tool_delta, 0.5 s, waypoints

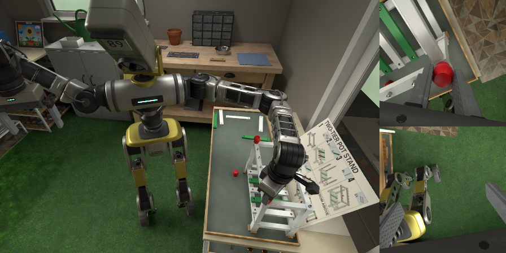R -445 370 432, 0 100 0, -97 0 -22, 110. L 248 591 330, 0 100 0, -75 0 -66, 26. Base. Camera 844, -1 66 76, 100 1 0

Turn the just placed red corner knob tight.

R500500500 L500500500500500581474 B500500500
